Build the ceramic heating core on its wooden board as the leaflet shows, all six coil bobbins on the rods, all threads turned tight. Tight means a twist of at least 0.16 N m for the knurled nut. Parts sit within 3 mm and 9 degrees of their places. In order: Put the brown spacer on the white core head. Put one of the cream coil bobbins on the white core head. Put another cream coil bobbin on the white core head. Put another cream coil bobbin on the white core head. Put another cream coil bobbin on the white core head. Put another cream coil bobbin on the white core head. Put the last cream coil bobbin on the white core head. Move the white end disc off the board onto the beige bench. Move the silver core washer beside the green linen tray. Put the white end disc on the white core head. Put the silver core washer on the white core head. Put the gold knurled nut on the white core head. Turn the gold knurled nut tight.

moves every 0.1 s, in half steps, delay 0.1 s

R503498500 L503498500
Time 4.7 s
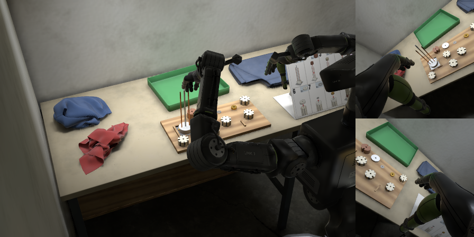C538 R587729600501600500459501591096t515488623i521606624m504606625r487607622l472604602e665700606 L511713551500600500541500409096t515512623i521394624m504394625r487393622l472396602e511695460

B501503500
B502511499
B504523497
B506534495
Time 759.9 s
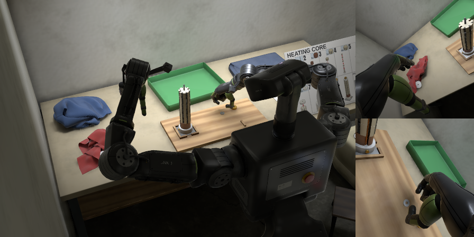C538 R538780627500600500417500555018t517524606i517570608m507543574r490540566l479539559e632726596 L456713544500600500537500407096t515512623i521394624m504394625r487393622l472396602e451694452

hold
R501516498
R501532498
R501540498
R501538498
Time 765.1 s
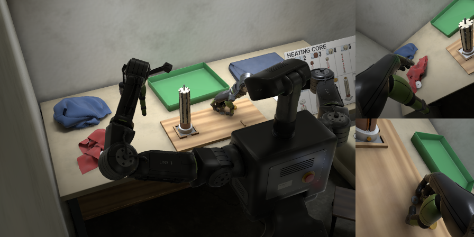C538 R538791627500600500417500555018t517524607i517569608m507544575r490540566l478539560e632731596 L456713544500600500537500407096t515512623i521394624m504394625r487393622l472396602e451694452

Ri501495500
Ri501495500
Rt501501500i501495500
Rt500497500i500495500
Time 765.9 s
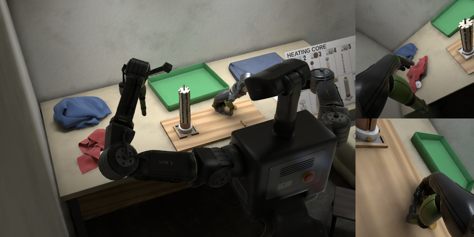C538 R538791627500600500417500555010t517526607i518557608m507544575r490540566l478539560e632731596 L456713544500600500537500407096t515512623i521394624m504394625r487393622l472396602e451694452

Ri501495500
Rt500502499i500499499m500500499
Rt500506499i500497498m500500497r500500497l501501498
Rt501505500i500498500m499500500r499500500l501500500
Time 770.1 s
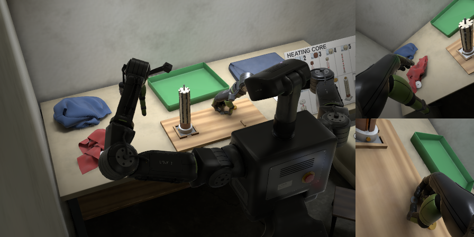C538 R538791627500600500417500555006t517531607i518559608m507544574r490540566l479539560e632731596 L456713544500600500537500407096t515512623i521394624m504394625r487393622l472396602e451694452

Rt501504500i501495500
Rt500503500i501495500
Rt500503500
Rt500503499
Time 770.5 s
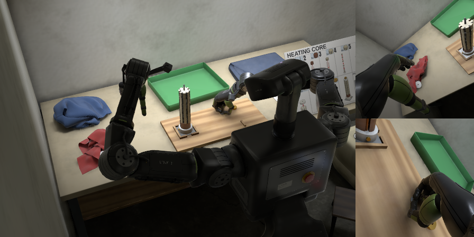C538 R538791627500600500417500555000t518535607i519553608m507544574r490540566l479539560e632731596 L456713544500600500537500407096t515512623i521394624m504394625r487393622l472396602e451694452

Rt500504499i500499499
Rt500504500
Rt500504500
Rt500504500
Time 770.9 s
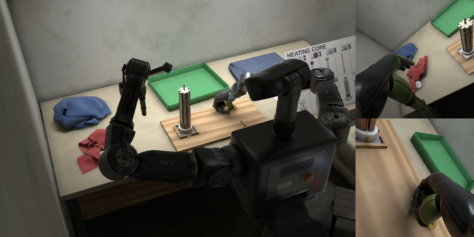C538 R538791627500600500417500555000t518540607i519552608m507544574r490540566l479539560e632731596 L456713544500600500537500407096t515512623i521394624m504394625r487393622l472396602e451694452

Rt500501499i500498499
Rt500501498i500497498m500500497r500500498l500501498
Rm500500498l500500498
R501486498t500498500i500502500
R501472498t500492500i499512501m499499501r500500501l500500501
R504464498t499486501i498517500r500500502l500500502
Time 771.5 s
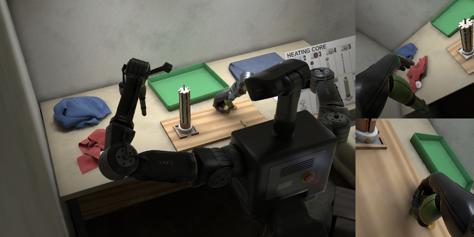C538 R537788627500600500417500555000t517537606i519554608m507544573r490540564l479539558e632730596 L456713544500600500537500407096t515512623i521394624m504394625r487393622l472396602e451694452

R504462498t500487501i498516500m500500502
R503462500t500491501m500500501
R503468500t500496500
R503482500
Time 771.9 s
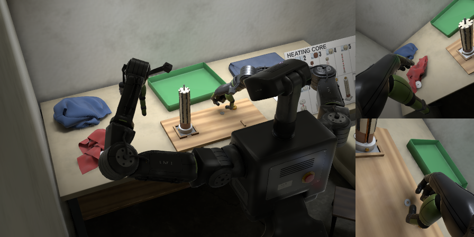C538 R538782627500600500417500555017t517525607i517570608m506544574r490540566l478539560e632728596 L456713543500600500537500407096t515512623i521394624m504394625r487393622l472396602e451694452

R501492498
hold
hold
R504516498e497500500
R502532497
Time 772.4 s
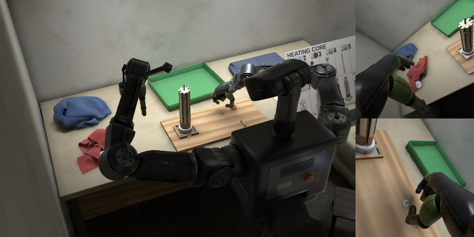C538 R538780627500600500417500555018t517524606i517570608m506543574r490540566l478539560e632727596 L456713544500600500537500407096t515512623i521394624m504394625r487393622l472396602e451694452

R502538497
R502538497
R503530500
R503518500
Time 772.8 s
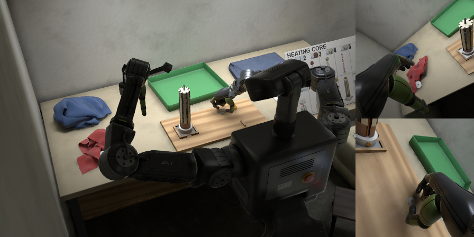C538 R538789626500600500417500555018t517524606i517570608m506543574r490540566l478539560e632730596 L456713544500600500537500407096t515512623i521394624m504394625r487393622l472396602e451694452

R503508500
hold
hold
hold
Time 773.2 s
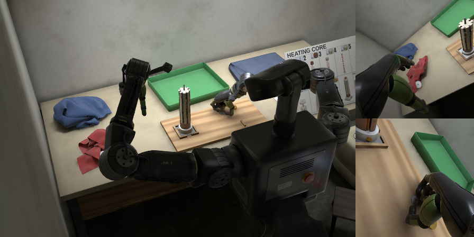C538 R538791627500600500417500555018t517524606i517570608m506543574r490540566l478539560e632731596 L456713544500600500537500407096t515512623i521394624m504394625r487393622l472396602e451694452

Rt500505500i500495500
hold
Ri501495500
Ri501495500
Ri501495500
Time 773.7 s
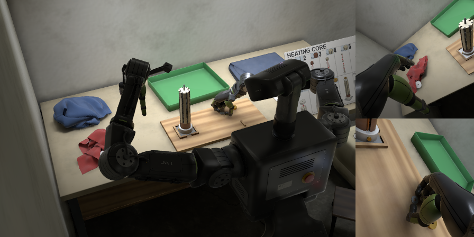C538 R538791627500600500417500555010t517529607i518565608m506543574r490540566l478539560e632731596 L456713544500600500537500407096t515512623i521394624m504394625r487393622l472396602e451694452

Rt500497500i500495500
Rt500496500i500495500
Ri500495500
Ri501495500
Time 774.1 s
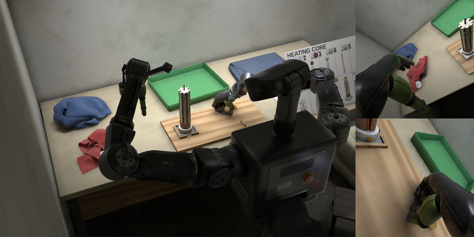C538 R538791627500600500417500555011t517526606i518559608m506543574r490540566l478539560e632731596 L456713544500600500537500407096t515512623i521394624m504394625r487393622l472396602e451694452

Ri501495500
Ri501495500
hold
Rt500504499i500498498m500500499r500500499l500500499
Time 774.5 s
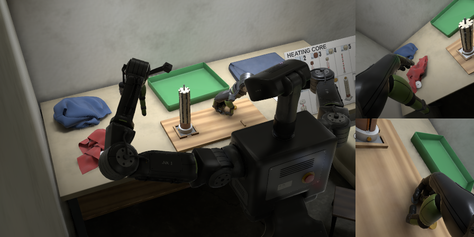C538 R538791627500600500417500555008t517525607i519554608m506543574r490540566l478539560e632731596 L456713544500600500537500407096t515512623i521394624m504394625r487393622l472396602e451694452

Rt501505500i500498500m500501500r499500500l501500500
Ri500498500
Rt500505500m500500501
Rt500505500
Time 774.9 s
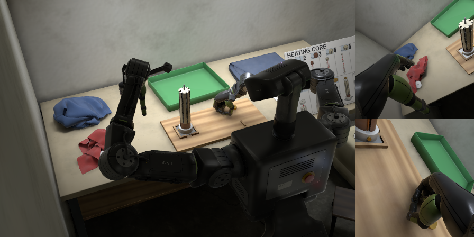C538 R538791627500600500417500555002t518531606i519551608m506544574r489540566l479539560e632731596 L456713544500600500537500407096t515512623i521394624m504394625r487393622l472396602e451694452

Rt500505500r501500500
Rt500505500
Rt500505500
Rt500505500
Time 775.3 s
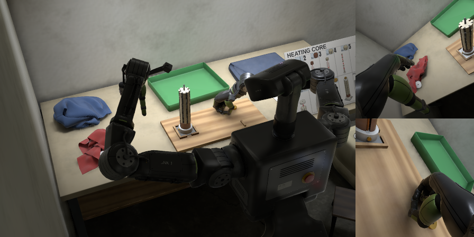C538 R538791627500600500417500555000t518537607i519551608m506543574r490540566l479539560e632731596 L456713544500600500537500407096t515512623i521394624m504394625r487393622l472396602e451694452

Rt500505500
Rt500505500
Rt500501499i500498499
Rt500502498i500497498m500500497r500500498l500500498
R501492498t500500498i500498498m500500498
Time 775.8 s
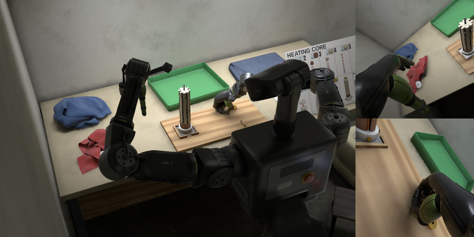C538 R538791627500600500417500555000t517540607i519552608m506543574r490540566l479539560e632731596 L456713544500600500537500407096t515512623i521394624m504394625r487393622l472396602e451694452

R501480498t500494500i499507500m500500499r500500499l500500499
R501468498t500487501i498516500m500500501r500500501l500500501
R503462500t500485501i498517500m500500502l500500502
R503460500t500490500i499513500
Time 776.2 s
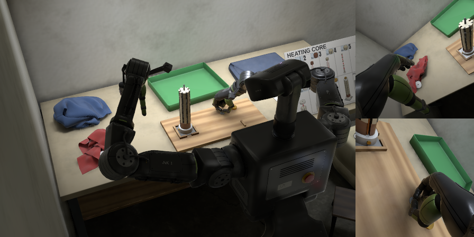C538 R538787627500600500417500555006t517532607i518561608m506543573r491540565l479539559e632729596 L456713544500600500537500407096t515512623i521394624m504394625r487393622l472396602e451694452

R504464498t500495500i499506500
R504476498t500498499
R501486498
hold
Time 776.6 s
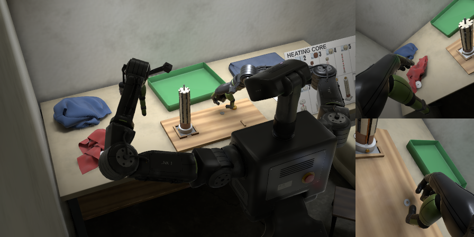C538 R538781627500600500417500555018t517524607i517570608m506543574r491540566l479539560e633727596 L456713543500600500537500407096t515512623i521394624m504394625r487393622l472396602e451694452

hold
hold
R503516500
R504532501e497510500
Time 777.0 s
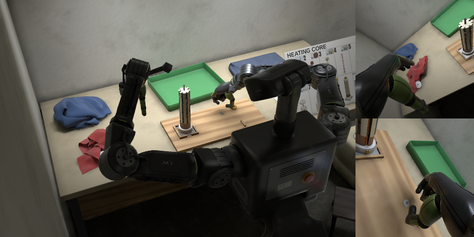C538 R538782627500600500417500555018t517524606i517570608m506543574r491540566l479539560e632727596 L456713543500600500537500407096t515512623i521394624m504394625r487393622l472396602e451694452

R504540501
R503538500
R501530498
R503518500
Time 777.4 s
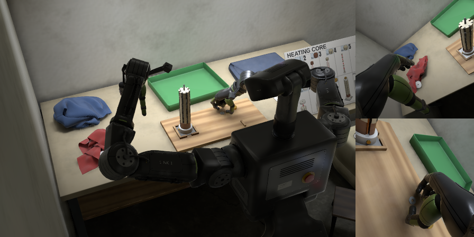C538 R538790627500600500417500555018t517524606i517570608m506543574r491540566l479539560e632731596 L456713544500600500537500407096t515512623i521394624m504394625r487393622l472396602e451694452

R503508500
hold
hold
Rt500505500i500495500
hold
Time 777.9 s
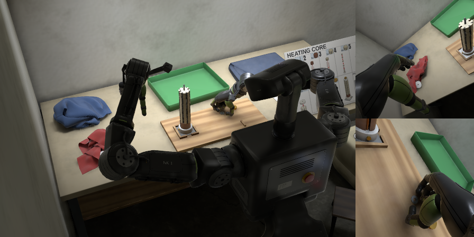C538 R538791627500600500417500555017t517524606i517570608m506543574r491540566l479539560e632731596 L456713544500600500537500407096t515512623i521394624m504394625r487393622l472396602e451694452

Ri500495500
Ri500495500
Ri500495500
Rt500497501i501495500
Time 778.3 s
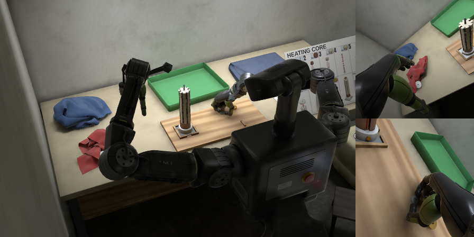C538 R538791627500600500417500555009t517529606i518563608m506543574r491540566l479539560e632731596 L456713544500600500537500407096t515512623i521394624m504394625r487393622l472396602e451694452

Ri501495500
Rt500497500i501495500
Ri501495500
Ri500495500
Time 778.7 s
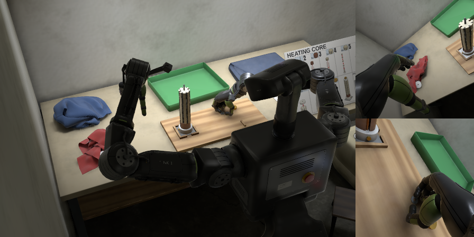C538 R538791627500600500417500555010t517526606i519557608m506543574r491540566l479539560e632731596 L456713544500600500537500407096t515512623i521394624m504394625r487393622l472396602e451694452

Rt500499500i500495500
Rt500501500i500499499
Rt500504499i500498498m500500499r500500499l500500499
Rt501505499i501497498m500500497r500500497l500500497
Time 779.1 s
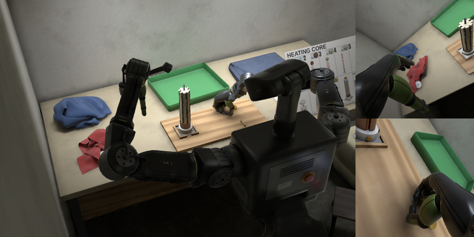C538 R538791627500600500417500555008t517526606i519554608m506543574r491540566l479539560e632731596 L456713544500600500537500407096t515512623i521394624m504394625r487393622l472396602e451694452

Rt500504499l501500497
Rt500504501i500498501m500500501r499500501l500500501
Rt500504501
Rt500504501
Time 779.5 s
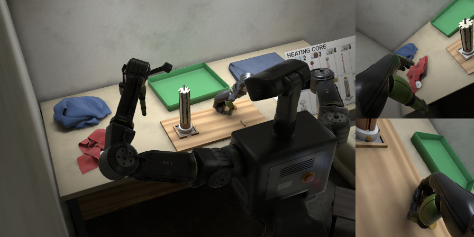C538 R538791627500600500417500555000t517532606i519551608m506543573r490540565l479539559e632731596 L456713544500600500537500407096t515512623i521394624m504394625r487393622l472396602e451694452

Rt500505500r500500501
Rt500505500
Rt500505500
Rt500505500
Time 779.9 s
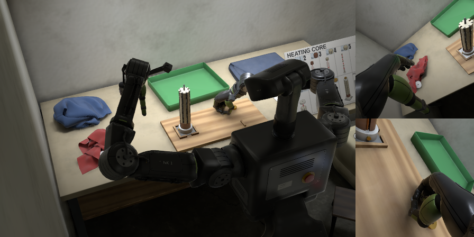C538 R538791627500600500417500555000t517537607i519551608m506543574r490540566l478539560e632731596 L456713544500600500537500407096t515512623i521394624m504394625r487393622l472396602e451694452

Rt500505500
Rt500501499i500499499
Rt501502498i501497498m500500498r500500498l501500498
R503492500t500500498i500499498r500500499
R503478500t500494500i499507500m500500499l500500499
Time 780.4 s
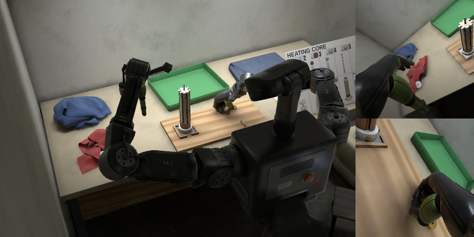C538 R538791627500600500417500555000t517540607i519552608m506543574r490540565l478539559e632731596 L456713544500600500537500407096t515512623i521394624m504394625r487393622l472396602e451694452

R503466500t500488500i498516500m500500501r500500501l500500501
R502462497t500486502i498517501m500500502
R502464497t500489501r500500501
R501466498
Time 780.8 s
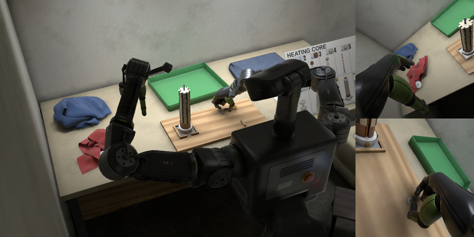C538 R538785627500600500417500555013t517528607i517567608m507543574r490540565l479539559e632728596 L456713543500600500537500407096t515512623i521394624m504394625r487393622l472396602e451694452

R503474500t500498499i500502500
R503486500
hold
hold
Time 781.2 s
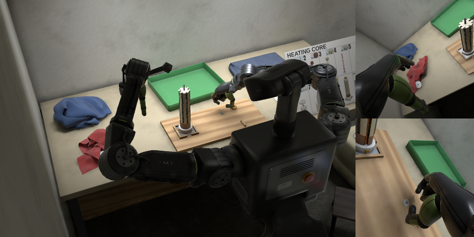C538 R538780627500600500417500555018t517524606i517570608m507543574r490540566l479539559e633727596 L456713544500600500537500407096t515512623i521394624m504394625r487393622l472396602e451694452

R501514498e497502500
R501532498e497508500
R501538498
R503536500
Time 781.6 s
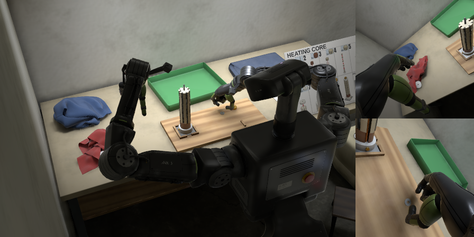C538 R538784627500600500417500555018t517524606i517570608m507543574r490540566l479539559e632727596 L456713544500600500537500407096t515512623i521394624m504394625r487393622l472396602e451694452

R503528500
R504518498
R501508498
hold
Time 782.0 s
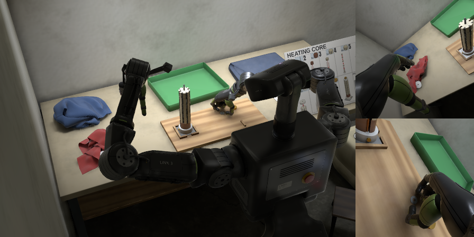C538 R538791627500600500417500555018t517524606i517570608m507543574r490540566l479539559e632731596 L456713544500600500537500407096t515512623i521394624m504394625r487393622l472396602e451694452

R503498500
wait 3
Rt500505500i500495500
hold
Ri500495500
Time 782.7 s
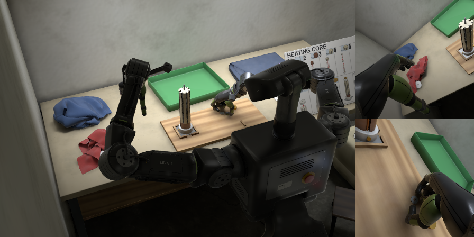C538 R538791627500600500417500555015t517526606i517568608m507543574r490540566l479539559e632731596 L456713544500600500537500407096t515512623i521394624m504394625r487393622l472396602e451694452

Ri501495500
Rt500501500i501495500
Rt500497500i501495500
Rt500496500i501495500
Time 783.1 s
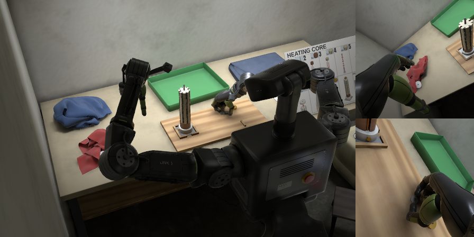C538 R538791627500600500417500555008t517530606i518562608m507543574r490540566l479539559e632731596 L456713544500600500537500407096t515512623i521394624m504394625r487393622l472396602e451694452

Ri500495500
Ri500495500
Ri500495500
Ri501495500
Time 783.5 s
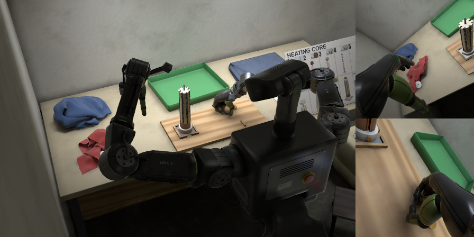C538 R538791627500600500417500555009t517526606i519556608m507543574r490540566l479539559e632731596 L456713544500600500537500407096t515512623i521394624m504394625r487393622l472396602e451694452

Rt500502500i500499499
Rt500505499i501497498m500500498r500501498l500500498
Rt500505500i500498500m499500500r500500501l501500500
Rt500505500r500500501l500500501
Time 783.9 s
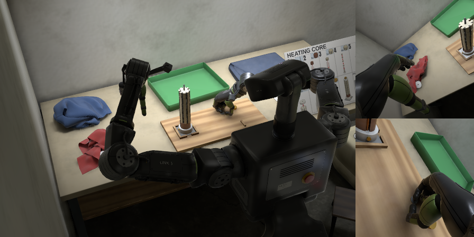C538 R538791627500600500417500555004t517529606i519552607m507543573r490540565l478539558e632731596 L456713544500600500537500407096t515512623i521394624m504394625r487393622l472396602e451694452

Rt500505501m500500501
Rt500505500
Rt500505500
Rt500505499
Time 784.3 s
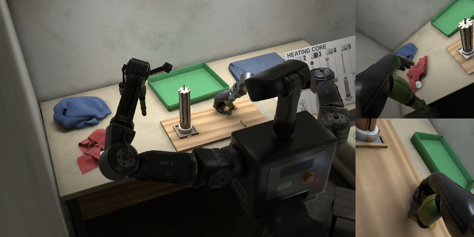C538 R538791627500600500417500555000t518535607i519551608m506543574r490540566l478539560e632731596 L456713544500600500537500407096t515512623i521394624m504394625r487393622l472396602e451694452

Rt500505500
Rt500505500
Rt500504500
Rt500501499i500498499
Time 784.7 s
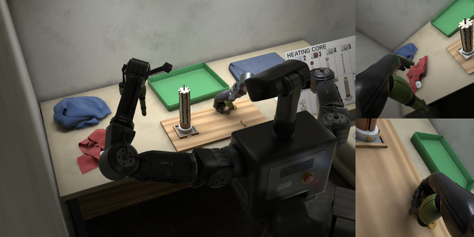C538 R538791627500600500417500555000t517539607i519552608m507543574r490540566l478539560e632731596 L456713544500600500537500407096t515512623i521394624m504394625r487393622l472396602e451694452

R501492498t500498499i500500499
R501480498t500493500i499507500
R501468498t499487501i498515500
R503460500t500487500i498517499
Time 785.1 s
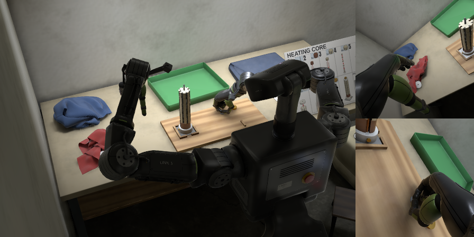C538 R538789627500600500417500555000t517538606i519553608m507543574r490540566l478539560e632730596 L456713544500600500537500407096t515512623i521394624m504394625r487393622l472396602e451694452

R504460498i499512499
R504466498t500495499
R503474500
hold
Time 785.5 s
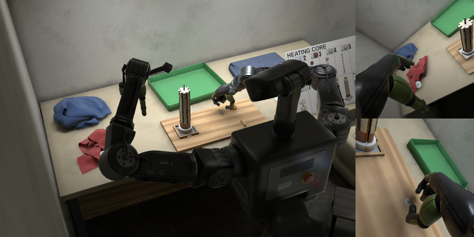C538 R538781627500600500417500555017t517525606i517570607m506543574r490540566l478539560e633727596 L456713543500600500537500407096t515512623i521394624m504394625r487393622l472396602e451694452

hold
hold
R501516498
R501532498
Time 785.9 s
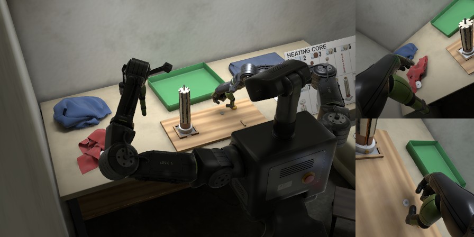C538 R538780627500600500417500555018t517524606i517570607m506543574r490540566l478539560e632727596 L456713544500600500537500407096t515512623i521394624m504394625r487393622l472396602e451694452

R501540498e497514500
R503538500e497510500
R503530500
R504520498
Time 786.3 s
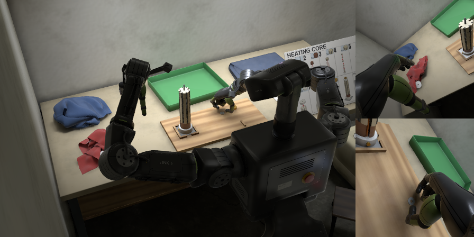C538 R538788627500600500417500555018t517524606i517570607m506543574r490540566l478539560e632729596 L456713544500600500537500407096t515512623i521394624m504394625r487393622l472396602e451694452

hold
R503502500
hold
hold
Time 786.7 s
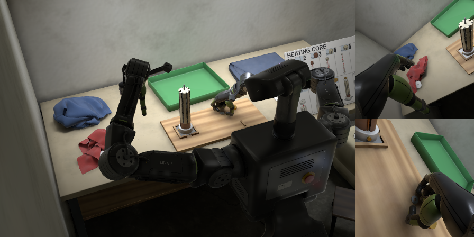C538 R538791627500600500417500555018t517524606i517570607m506543574r490540566l478539560e632731596 L456713543500600500537500407096t515512623i521394624m504394625r487393622l472396602e451694452

Rt500505500i500495500
hold
hold
Ri501495500
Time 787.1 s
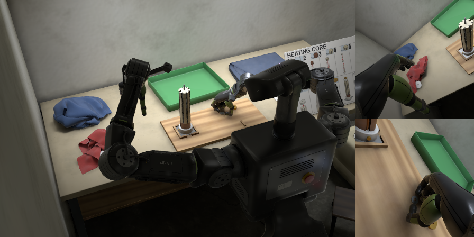C538 R538791627500600500417500555011t517528606i517566608m506543574r490540566l478539560e632731596 L456713544500600500537500407096t515512623i521394624m504394625r487393622l472396602e451694452

Ri501495500
Rt501501500
Rt500503500i500495500
Rt500504500i500495500
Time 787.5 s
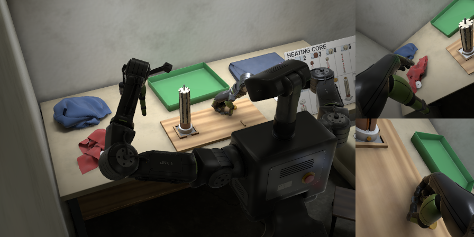C538 R538791627500600500417500555007t517530606i518560608m506543574r490540566l478539560e632731596 L456713544500600500537500407096t515512623i521394624m504394625r487393622l472396602e451694452

Rt500504500i500495500
Rt500504500i500495500
Rt500503500i500495500
Rt500503500i500495500
